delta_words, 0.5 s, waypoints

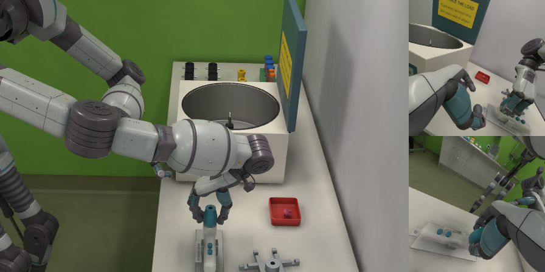R 44 1117 1363, 0 100 1, -98 0 21, 36, tips 21 26 153, 30 84 155, 6 81 155. L -46 1070 1499, 44 61 -66, -83 0 -56, 24, tips 24 -28 133, 25 -89 135, 9 -54 93. Base. Camera 1215, 1 53 85, 100 -3 0

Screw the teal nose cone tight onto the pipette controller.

R down 1 away 1 cw 34 close 20t501516497i499488498m500494498 L right 0t500500500i500500500m500500499 B500500500
